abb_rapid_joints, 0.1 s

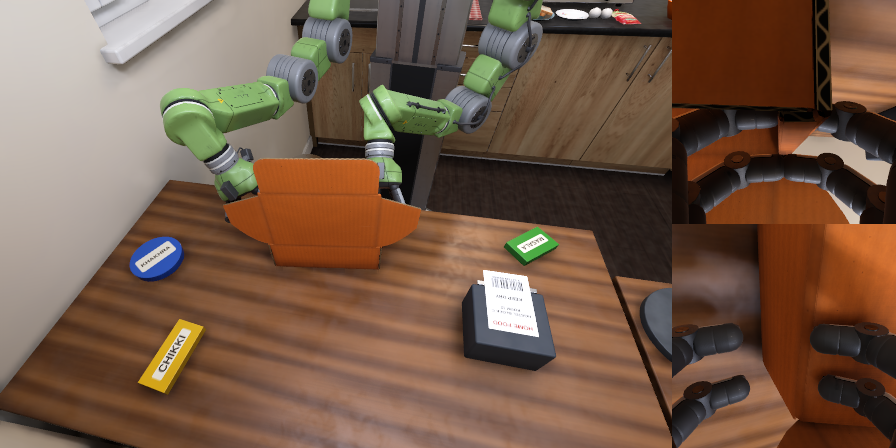R joints 8 12 56 41 149 144 15, 576 -166 78, -1 42 -91, -32 86 40, 36, tips 18 -30 131, 18 22 127, -18 29 130, -18 -30 131. L joints -36 -20 40 96 112 102 105, 520 59 68, 71 22 -67, -30 95 -1, 5, tips 18 12 130, 18 -9 129, -18 -5 127, -18 6 128. Torso joints 690. Base. Camera 945 148 597, -59 -26 -76, -35 93 -4
T_ROB_R: MoveAbsJ [8.3,12.3,55.7,40.6,149.1,144.3,14.7], vmax, fine, tool0;
T_ROB_R: g_MoveTo 36.5;
T_ROB_R: Set_thumb [18.4,-30.3,131.0];
T_ROB_R: Set_index [18.4,22.2,126.8];
T_ROB_R: Set_middle [-18.4,28.9,129.8];
T_ROB_R: Set_ring [-18.4,-30.1,130.9];
T_ROB_L: MoveAbsJ [-36.1,-19.6,40.2,95.6,111.7,101.6,105.4], vmax, fine, tool0;
T_ROB_L: g_MoveTo 4.7;
T_ROB_L: Set_thumb [18.0,11.8,129.9];
T_ROB_L: Set_index [18.4,-8.9,129.1];
T_ROB_L: Set_middle [-18.4,-5.3,127.4];
T_ROB_L: Set_ring [-18.4,5.9,127.8];
Set_torso [689.9];
Set_base [0.0,0.0,0.0];

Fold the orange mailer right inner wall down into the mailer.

T_ROB_R: MoveAbsJ [3.6,7.5,58.0,45.8,145.0,142.1,20.0], vmax, fine, tool0;
T_ROB_R: g_MoveTo 29.8;
T_ROB_R: Set_thumb [18.4,-23.9,128.5];
T_ROB_R: Set_index [18.4,18.9,127.7];
T_ROB_R: Set_middle [-18.4,19.1,127.3];
T_ROB_R: Set_ring [-18.4,-19.1,127.3];
T_ROB_L: MoveAbsJ [-35.9,-19.1,38.9,94.4,112.8,100.4,106.6], vmax, fine, tool0;
T_ROB_L: g_MoveTo 0.0;
T_ROB_L: Set_thumb [18.0,5.3,127.6];
T_ROB_L: Set_index [18.4,-0.3,125.5];
T_ROB_L: Set_middle [-18.4,0.3,125.2];
T_ROB_L: Set_ring [-18.4,-0.8,125.6];
Set_torso [688.6];
Set_base [0.1,0.0,0.0];
